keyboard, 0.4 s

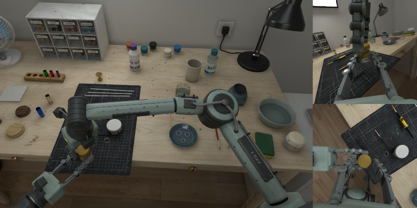R -231 639 373, -22 96 18, 74 4 67, 54. L -238 687 368, 61 0 79, 79 0 -61, 37. Camera 755, 1 75 66, 100 -1 0

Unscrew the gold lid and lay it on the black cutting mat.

R> a1 r2 k12 e38 l4 L> x36
